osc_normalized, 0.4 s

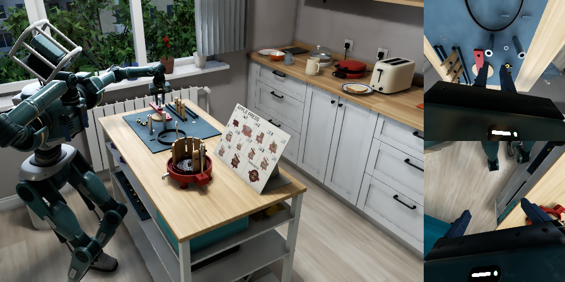R 249 -151 359, -1 0 -100, -1 100 0, 110. L 293 537 201, -13 18 -98, -81 -58 0, 25. Base. Camera 1092 -1186 1000, -24 84 -49, 96 27 -1

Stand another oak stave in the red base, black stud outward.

[0.000, 0.000, 0.000, 0.000, 0.000, 0.000, -1.00, -0.017, 0.590, -0.019, -0.021, -0.028, 0.118, 0.54, 0.000, 0.000, 0.000]
